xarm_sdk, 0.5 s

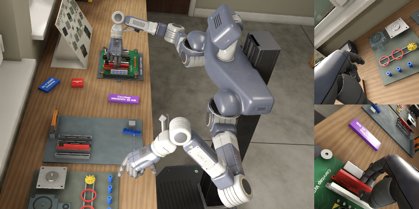R 400 -475 72, 4 -7 -100, 14 99 -7, 13, tips 15 33 124, 24 60 125, 6 61 126, -10 40 66, -21 39 60. L 431 395 251, 1 1 -100, -100 0 -1, 72, tips 15 13 123, 15 -106 123, 6 -43 74, -10 -40 66, -21 -39 59. Base. Camera 629 1199 1293, -21 -72 -66, -98 18 11
right.set_servo_cartesian([399.9, -475.2, 72.5, -176.2, 3.0, 172.0])
right.set_gripper_position(112)
right.move_thumb(14.6, 33.0, 124.2)
right.move_index(23.5, 60.4, 125.2)
right.move_middle(6.2, 60.9, 125.6)
right.move_ring(-10.2, 40.1, 65.9)
right.move_little(-21.5, 39.4, 59.8)
left.set_servo_cartesian([431.1, 395.4, 251.3, -179.7, 0.4, -89.9])
left.set_gripper_position(638)
left.move_thumb(15.1, 12.6, 122.8)
left.move_index(15.5, -105.6, 123.4)
left.move_middle(6.2, -43.4, 74.0)
left.move_ring(-9.7, -40.3, 65.6)
left.move_little(-21.4, -38.8, 59.3)
base.move(0.0, 0.0, 0.0)

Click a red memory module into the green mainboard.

right.set_servo_cartesian([400.7, -475.3, 72.9, -176.2, 3.0, 172.0])
right.set_gripper_position(26)
right.move_thumb(14.6, 38.0, 124.2)
right.move_index(23.6, 56.4, 125.2)
right.move_middle(6.2, 54.9, 125.6)
right.move_ring(-10.3, 40.8, 65.3)
right.move_little(-21.0, 39.4, 59.5)
left.set_servo_cartesian([431.1, 395.2, 251.3, -179.7, 0.3, -89.9])
left.set_gripper_position(640)
left.move_thumb(15.5, 12.4, 123.0)
left.move_index(15.4, -106.1, 123.5)
left.move_middle(6.3, -43.4, 74.1)
left.move_ring(-9.7, -40.3, 65.7)
left.move_little(-20.9, -38.9, 58.5)
